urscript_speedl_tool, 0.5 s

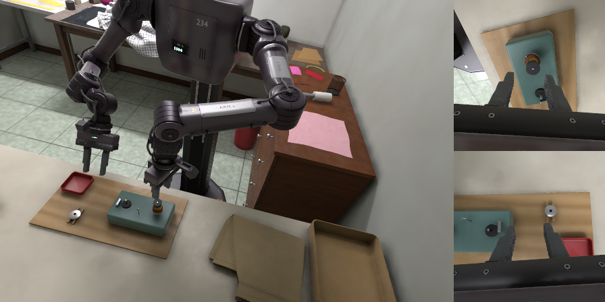R -310 657 556, -6 83 -55, -99 0 11, 41. L -94 656 504, -7 100 2, -48 -1 -88, 44. Camera 840, 11 67 73, 99 -17 0

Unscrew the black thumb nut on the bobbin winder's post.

speedl(in_tool([-0.002, -0.003, 0.004, -0.01, -0.01, 0.00]), a=5) # right
rq_move(160) # right
speedl(in_tool([-0.014, 0.006, 0.025, 0.03, 0.12, 0.05]), a=5) # left
rq_move(153) # left
